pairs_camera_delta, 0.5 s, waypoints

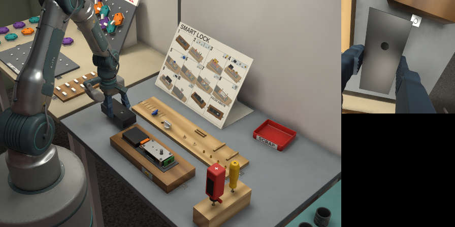R -233 -1 1822, 0 81 59, -76 39 -52, 63. Camera 1158, -1 -80 -61

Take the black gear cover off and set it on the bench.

position x=+0 y=+19 z=+15 rotation rx=+0.6 ry=-0.7 rz=-0.5 grip=-10
